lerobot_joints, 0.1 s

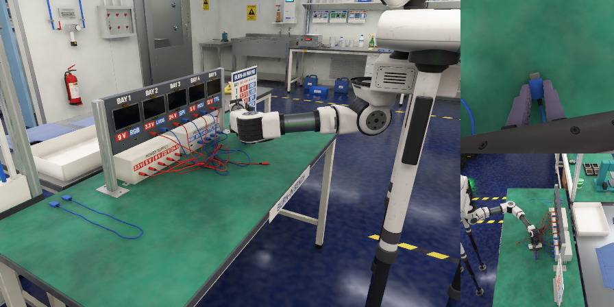R joints -30 84 95 92 -97 -57 26, 778 -264 22, 5 -51 -86, -99 -11 0, 19. Torso joints 607. Base. Camera 165 1074 587, 42 -82 -39, -89 -46 -1
{"j1.pos": -30.2, "j2.pos": 84.0, "j3.pos": 94.7, "j4.pos": 91.9, "j5.pos": -96.9, "j6.pos": -57.3, "j7.pos": 26.1, "grip.pos": 17, "t1.pos": 606.9, "forward.pos": 0.0, "left.pos": 0.0, "turn_left.pos": 0.0}

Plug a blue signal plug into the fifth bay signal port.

{"j1.pos": -31.9, "j2.pos": 89.2, "j3.pos": 93.6, "j4.pos": 95.9, "j5.pos": -97.1, "j6.pos": -56.8, "j7.pos": 16.3, "grip.pos": 9, "t1.pos": 602.7, "forward.pos": 0.0, "left.pos": 0.0, "turn_left.pos": 0.0}
